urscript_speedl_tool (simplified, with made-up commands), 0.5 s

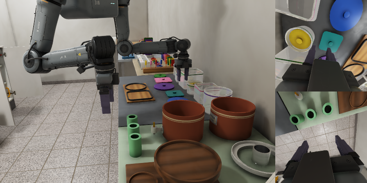R -119 302 711, 0 100 0, 0 0 -100, 94. L 267 384 1273, 0 100 0, -98 0 -19, 38. Base. Camera 488, -1 34 94, 100 4 0

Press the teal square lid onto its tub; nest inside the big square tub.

right: speedl(in_tool([0.000, 0.000, 0.000, 0.00, 0.00, 0.00]), a=5)
right: rq_move(0)
left: speedl(in_tool([-0.005, 0.086, 0.064, 0.00, 0.00, -0.08]), a=5)
left: rq_move(153)
set_base([0.000, 0.000, 0.000])
